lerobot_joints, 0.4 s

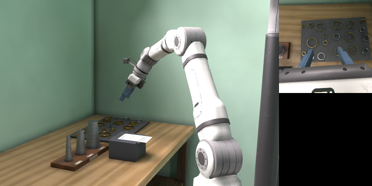R joints 48 27 80 30 56 114, 562 -428 181, 52 3 -85, 8 -100 1, 68. Torso joints 359. Base. Camera -77 1003 465, 36 -92 -17, -93 -37 2
{"j1.pos": 48.5, "j2.pos": 27.4, "j3.pos": 80.0, "j4.pos": 30.0, "j5.pos": 55.9, "j6.pos": 113.6, "grip.pos": 62, "t1.pos": 358.5, "forward.pos": 0.0, "left.pos": 0.0, "turn_left.pos": 0.0}

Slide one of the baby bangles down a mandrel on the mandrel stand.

{"j1.pos": 45.8, "j2.pos": 25.9, "j3.pos": 84.8, "j4.pos": 28.5, "j5.pos": 44.0, "j6.pos": 126.9, "grip.pos": 62, "t1.pos": 358.6, "forward.pos": 0.2, "left.pos": 0.0, "turn_left.pos": 0.0}
